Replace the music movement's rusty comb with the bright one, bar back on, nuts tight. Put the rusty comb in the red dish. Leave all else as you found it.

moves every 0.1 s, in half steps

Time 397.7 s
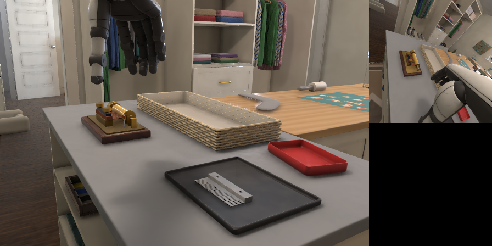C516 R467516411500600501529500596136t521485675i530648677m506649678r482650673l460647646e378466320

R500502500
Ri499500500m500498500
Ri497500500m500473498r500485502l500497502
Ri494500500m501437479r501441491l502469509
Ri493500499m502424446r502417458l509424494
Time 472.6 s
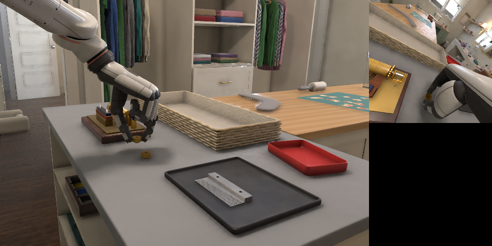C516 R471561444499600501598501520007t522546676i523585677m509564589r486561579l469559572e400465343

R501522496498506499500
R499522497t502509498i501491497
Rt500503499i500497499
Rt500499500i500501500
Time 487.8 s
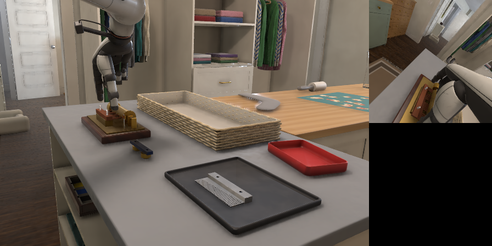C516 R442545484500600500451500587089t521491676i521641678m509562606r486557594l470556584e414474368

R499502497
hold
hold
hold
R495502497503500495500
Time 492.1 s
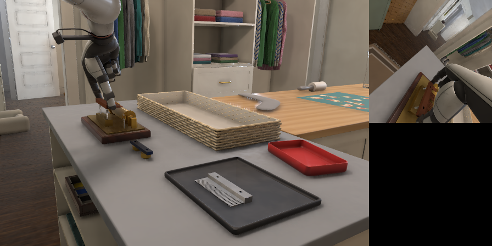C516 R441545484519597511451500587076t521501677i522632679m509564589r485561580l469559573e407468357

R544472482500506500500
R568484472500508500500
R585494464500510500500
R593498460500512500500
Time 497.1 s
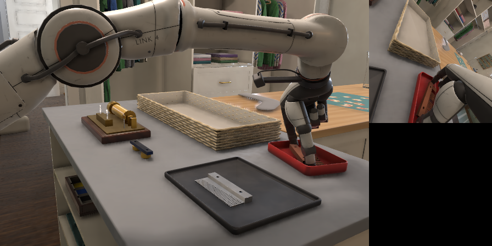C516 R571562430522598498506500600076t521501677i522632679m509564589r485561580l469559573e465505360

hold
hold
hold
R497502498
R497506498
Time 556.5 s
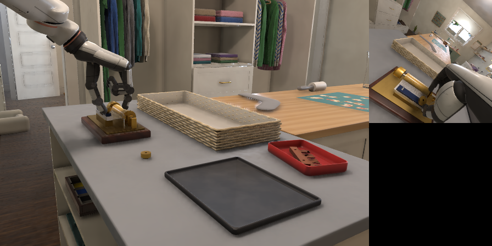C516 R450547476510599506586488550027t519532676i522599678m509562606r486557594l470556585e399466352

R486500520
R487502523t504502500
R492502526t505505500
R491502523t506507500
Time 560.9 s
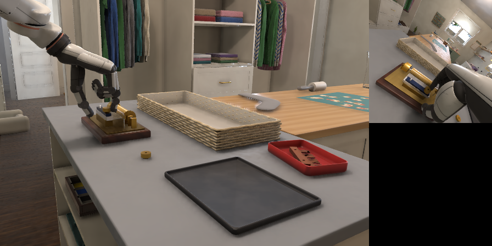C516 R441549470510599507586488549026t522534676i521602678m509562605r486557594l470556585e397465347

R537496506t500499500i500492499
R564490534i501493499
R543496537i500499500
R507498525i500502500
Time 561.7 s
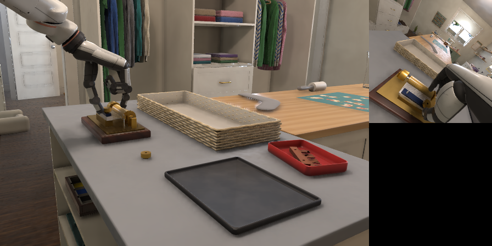C516 R448547480510599506586488550033t518526677i522599678m509562606r486557594l470556585e399467356

R462508496t511511500
R438512462t506511500
R459508457t500502500
R493504471t497498500
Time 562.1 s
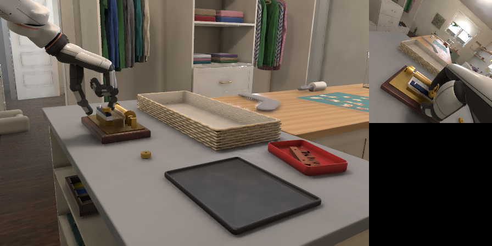C516 R439549476511599507586487550023t525537677i522602678m509562606r486557594l470556585e397466351

R511504476t496497500
R515504471i499495500
R510502468i499492499
R507500476i500492499
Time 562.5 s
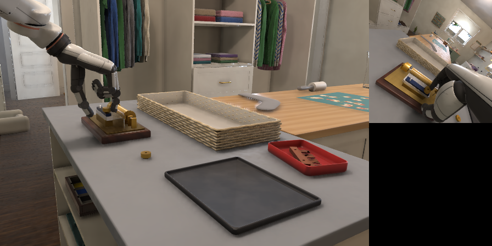C516 R441549471510599507586488550027t522534677i521604679m509562605r486557594l470556585e397465347

R520498499i500491499
R534496518i500494499
R527498517i500499500
R511500505i500502500
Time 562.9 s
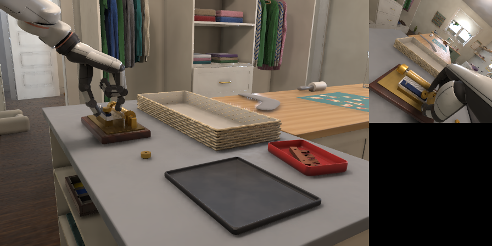C516 R446548473510599506586488550024t522534677i521596678m509562605r486557594l470556585e398466349

Ri500503500
Ri500502500
hold
hold
hold
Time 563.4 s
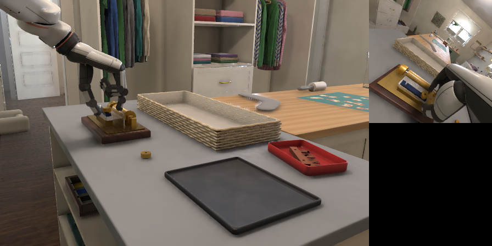C516 R446548473510599506586488549025t522534677i522599678m509562606r486557594l470556585e398466349

R496502509493494510500
R492504522486486520500
R495504518490474515500
R499502504495462507500
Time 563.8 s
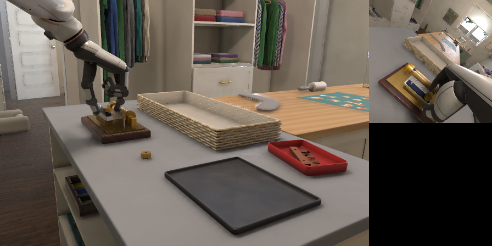C516 R445549476501600499578500562025t522534677i522599678m509562606r486557594l470556585e399467353

R501498496501458503500
R502498497503456502500
R501500498503456499500
R502502497503458499500
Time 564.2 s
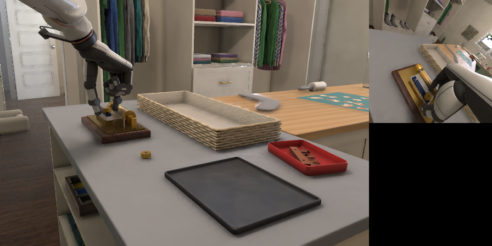C516 R445549476501600499554500584025t522534677i522599678m509562606r486557594l470556585e400466349

R502500497502458501500
R502498497502460501500
R501500498502476501500
R501500498502492501500
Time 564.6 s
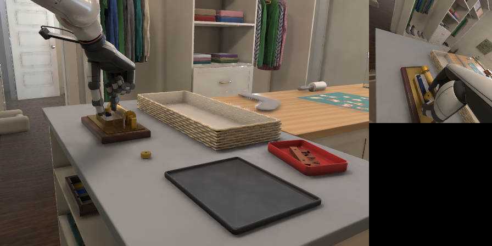C516 R445549476501600500533500594025t522534677i522599678m509562606r486557594l470556585e402466349

hold
Rt500503500i500498500
R499502497t500509500i500493500
Rt500512500i500489500
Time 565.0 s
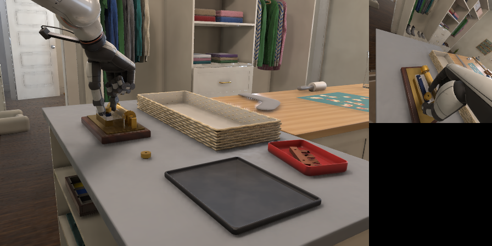C516 R445549475500600500533500594017t522540677i522595678m509562605r486557594l470556585e402466349

Rt499511500i500489500
Rt500503499i500498499
Rt501509497i501492497m500500497r500501497l500500497
Rt502516495i503484495m500499495r500500496l501500496
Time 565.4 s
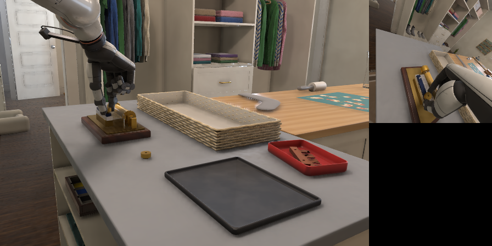C516 R445549475500600500533500594006t522547676i522588677m509562604r486557592l470556583e402466349

Rt502521494i503480494m500500495r500500496
Rm500500495r500500496l501501496
Ri503481494m500500495r500500496
Rm500500496r500501496l501501497
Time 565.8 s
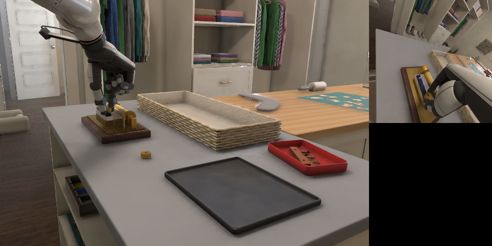C516 R445549475500600500533500594005t522548676i523587677m509562597r486557587l470557578e402466348

Rm500500496r500501496l500501497
Rm500500496r500501496l500501497
hold
Rt502520493m500500496r499501496l500501497
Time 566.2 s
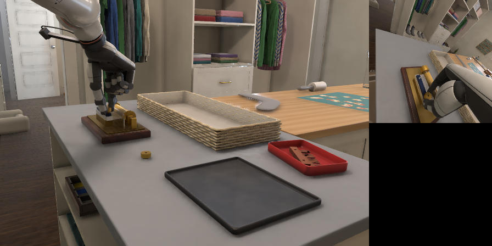C516 R445549475500600500533500594005t522548676i523587677m509562593r486558583l470558575e402466348

R498500499500502500500
R499502497500514500500m500501497r499502498l500501498
R499502497500526500500
R498502499500532500500m500502499r500502499l500501499
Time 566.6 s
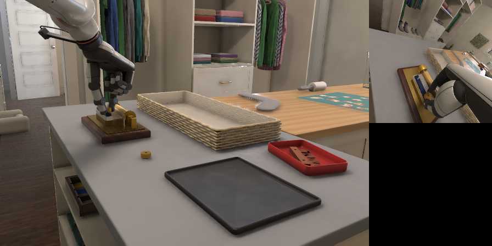C516 R445549475500600500546500589005t520548676i523587678m509563590r486560580l469559573e401466348

R498502499500534500500
R498502499500536500500
R499502497498536499500
R499502497498536499500t508519494
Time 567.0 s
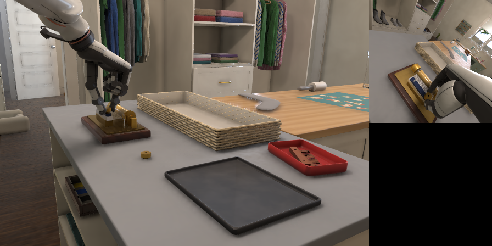C516 R445549475500600500568500573005t518549675i524586677m509564589r486560580l469560572e400466349

R501502498498536499500
R501502498498538499500
R501500498498538499500
R501500498498536499500
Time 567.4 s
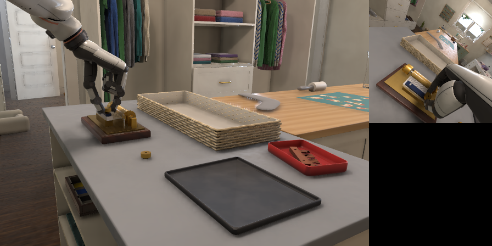C516 R445549475500600500586500551006t519548676i524586677m509564589r486561580l469560572e399467354

R500500500500532500500
R500500500500520500500t509520494i501482494
hold
hold
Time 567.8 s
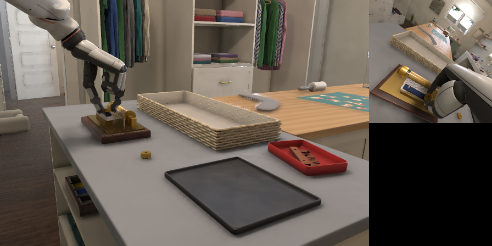C516 R445549476500600501591500541006t518547676i522586677m509564589r486560580l469560572e399468357

Rt510521493
R501500498500504500500
R501502498500516500500
R501502498500528500500
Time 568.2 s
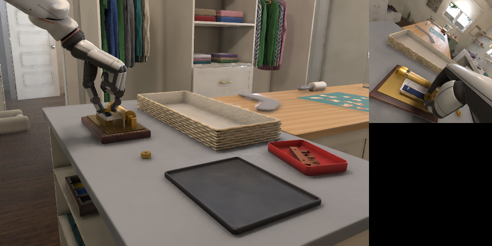C516 R445549476500600501594500534006t519547676i522586677m509564589r486561580l469560572e399468358

R501502498500536500500
R501502498498542499500
R501502498498544499500
R501502498500542500500t510522493i502484494
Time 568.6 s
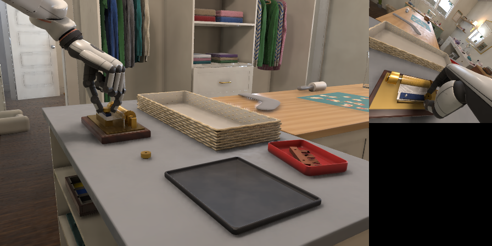C516 R444549476500600501600500504006t519547676i522586677m509564589r486561580l469560572e399471366

R502502497499542502500
R501502498497542501500
R502502501498526499500
hold
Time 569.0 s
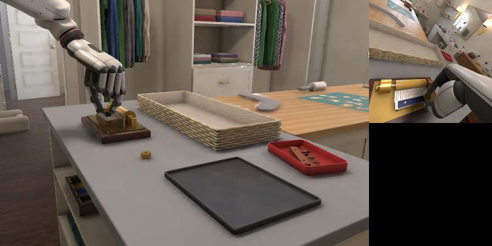C516 R444549475500600500598500481006t519547676i522585677m509564589r486561580l469560572e399475374

hold
R501502498t512521493i502485495
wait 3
Rt509518494i502487496
Rt504508498i501495498
Rt500499500i500501500
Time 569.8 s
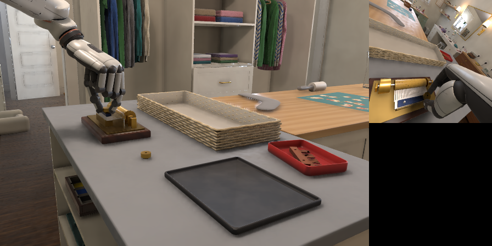C516 R444549474500600500598500481005t520548676i522585677m509564589r486561580l469560572e399475374

Rt500499500i500501500
Rt501499500i500501500
Rt502499500i500502500
Rt502496500i500505500m500500501r500500501l500500501
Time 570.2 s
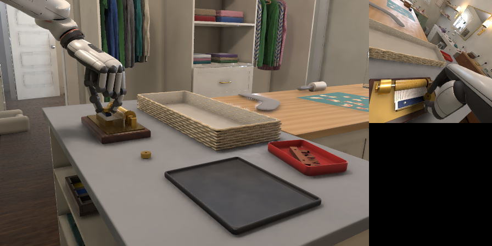C516 R444549475500600500598500481010t519545676i522587677m509564589r486561580l469560572e399475374

Rt502488500i499511501m500501505r500497504l500499502
Rt502487500m500498509r500497509l501497507
Rt501493501m500495508r500499506l502495507
Rm499498508r500499504l501498507
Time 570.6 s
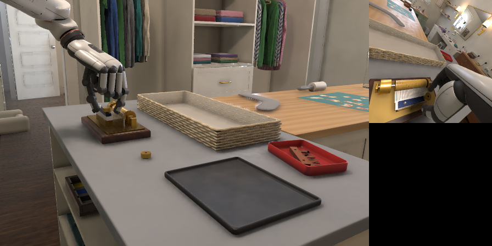C516 R444549475500600500598500481026t521533676i522597678m509563596r486557586l469557577e399475375

Rt500502500i500501500m499500507r500500503l500501504
R499500497l500501504
R501484498r500500503
R506464499500496500500m500500502r500500503
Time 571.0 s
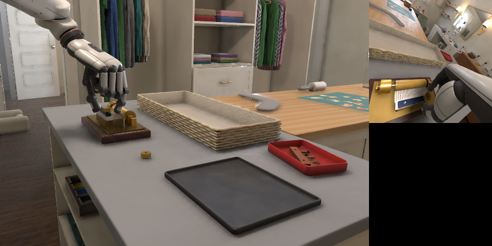C516 R444548475500600500598500481025t522534676i522599678m509561604r486557591l469556584e399475374

R515460486500486500500r500500503l501499501
R525470471500474500500
R533484455502466501500
R540494445502464501500
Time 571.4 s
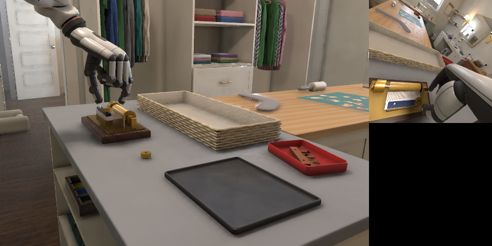C516 R449541470500600500600500498025t522534676i522599678m509561605r486557593l470555585e400470364

R543500442500464500500m500501500
R543500442500464500500
R541500443502464501500
R544500440503462499500
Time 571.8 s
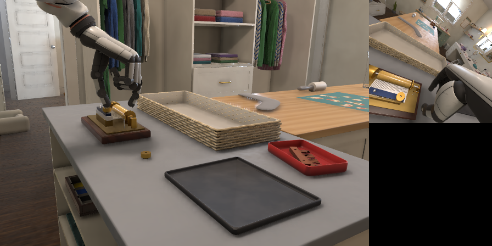C516 R458541458499600500596501527025t522534676i522599678m509562605r486557593l470555585e399465346

R543500442501464498500
R544500440501464498500
R544502443500464500500
R544504443500464500500
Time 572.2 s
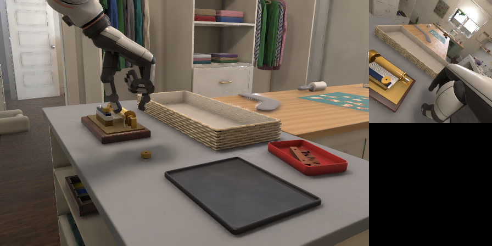C516 R468541445500600500585500553025t522534676i522599678m509562605r486557593l470555585e396464333

R539512447500464500500
R536522452501462498500
R530536460501464498500
R525550467500464500500
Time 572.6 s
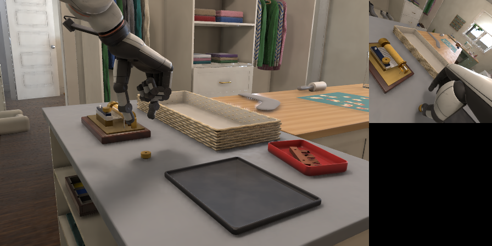C516 R475545435500600500566500575025t522534676i522599678m509562605r486557593l470555585e393464329

R519554472500466500500
R516554477502470501500
R512544482502474501500
R510534485500480500500
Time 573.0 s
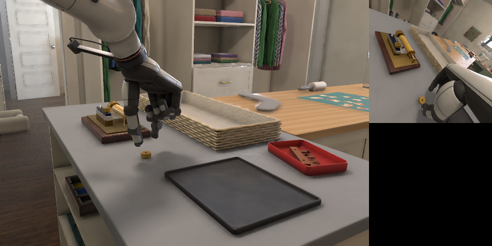C516 R479556430500600500547500588025t522534676i522599678m509562605r486557593l470555585e396464332

R506520492
R501510496500498500500
R498502499
hold
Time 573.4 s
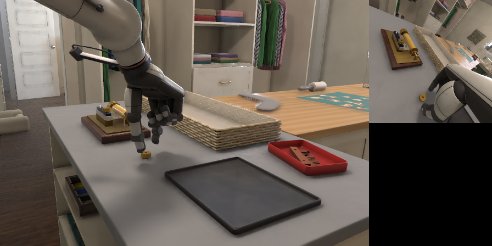C516 R480559429500600500543500590025t522534676i522599678m509562605r486557593l470555585e397464333

hold
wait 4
R499504502
hold
R498502499
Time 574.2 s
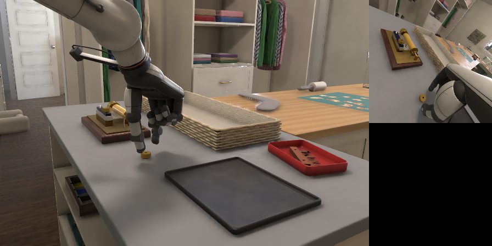C516 R480559430500600500543500590025t522534676i522599678m509562605r486557593l470555585e397464333

hold
R498504499
R492512504
R487520505
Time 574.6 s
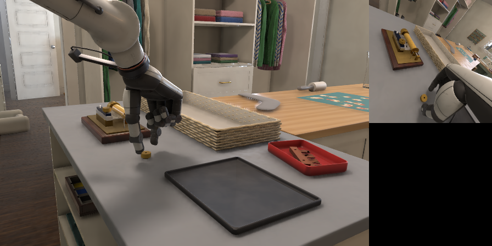C516 R478560430500600500543500590025t522534676i522599678m509562605r486557593l470555585e397464333

R491526503
R497524501
R500524500
R498520499t500504500i500497500
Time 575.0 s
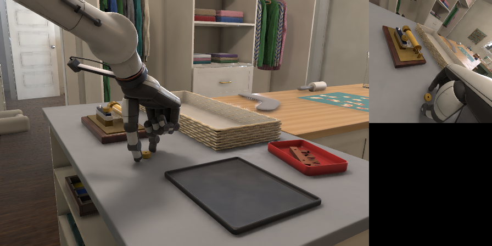C516 R478564431500600500543500590025t522534676i522599678m509562605r486557593l470555585e398464334

Rt500509500i500491500
Rt500511500i500489500
Rt500510500i501488500
Rt500501499i500497499
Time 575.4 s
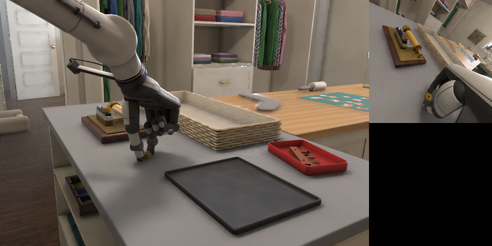C516 R478565431500600501543499590009t522546677i522590679m509562605r486557593l470555585e398464334

R499506497t500505499i501493498m500500498r500500498l500501498
Rt500510498i501489497m500500495r500500496l501500496
Rt501511497i502488497r500500496l501501496
Rt501511497i501490497m500500495r500500496l501501496
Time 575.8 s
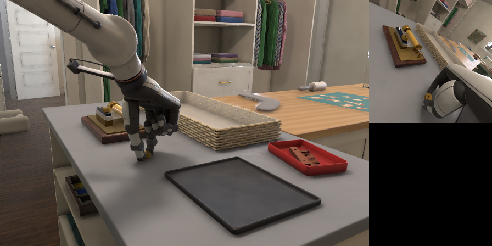C516 R478565430500600500543500590007t521547676i522588678m509562601r486557590l470556581e398464334

R500498500500498500500i501489497m500500496r500500496l501501496
R500484500m500500496r500501496
R498466503500498500500t501509498i501491498m500500496r500501496l500501497
R492452512500494500500t501506499i501495499m500500496r499501496l500501497
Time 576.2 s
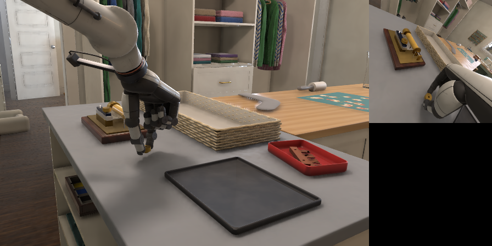C516 R477560431500600500541500591007t521546676i522587678m509562595r486558584l470558576e397464333

R486444520500488500500t501504499i501496499m500500496r499501496l500501497
R481432528500482500500t501505499m500501496r499502498l500501498
R473426540500478500500m500501498
R465430554499474502500t501507498i500494498r500502499
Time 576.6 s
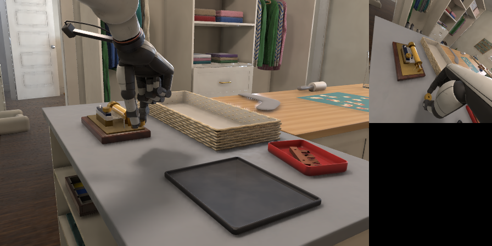C516 R472545439501600500528499596008t521546676i522588678m509563591r486560582l469559574e396464333

R457448565499474502500t501508498i500493498m500500499l500500499
R451470575501474503500t502509498i501492498m500500498r500501498
R444488581502476501500t502510497i502490497
R445500583502476501500t502511497i502489497l500501499
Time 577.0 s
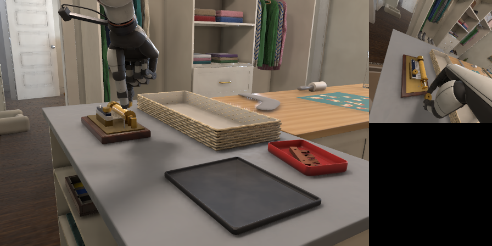C516 R461539455501600499509501600007t522547676i522588678m509563590r486561580l469559573e401464339

R442502584502476501500
R445502583502478501500
R443502582503478502500
R444504581503478502500
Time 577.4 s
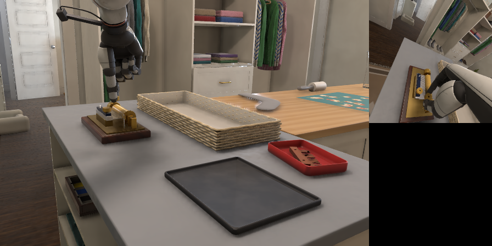C516 R449539474501600499491501600007t522547676i522587678m509563589r486561580l468560572e406467351

R446504579503478502500
R453502572503480502500
R458502561503482502500
R467502548504486501500
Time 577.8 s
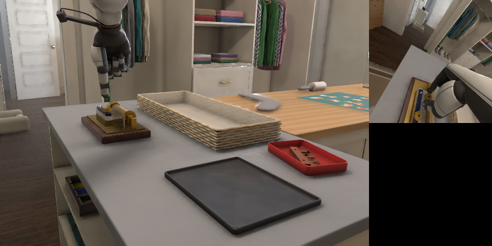C516 R439539489500600499477501597007t522547676i522587678m509563589r486561580l468560572e410471363

R480502530503492499500
R491502513
R499502502t502509498i501491498m500501499
Rt501505499i500495499r499501499
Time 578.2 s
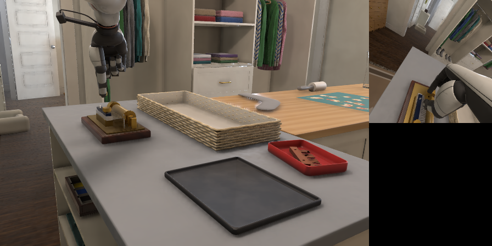C516 R437539492501600500474501597008t522547676i522588678m509564589r486561580l468560572e410473367

R502500497502500501500t501504499i500496499m500500501r499500500l501499500
Rm500499502r500500501l501499501
Rm500499503r500499502l501499502
hold
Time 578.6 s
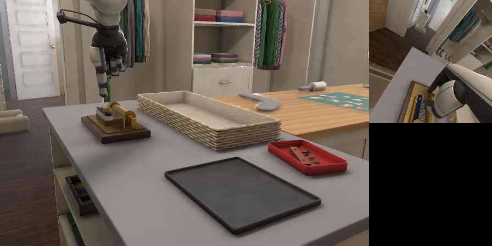C516 R438539492500600500474500597008t522546676i522588678m509563591r486560581l469559574e410473367

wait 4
R501500496
hold
hold
hold
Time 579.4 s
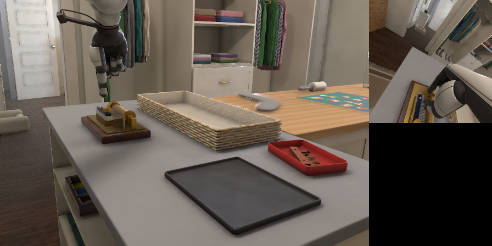C516 R438539492500600500474500597008t522546676i522588678m509563591r485560582l469559574e410472366

R492514497
R485528494502500501500
R485530494
R491524496
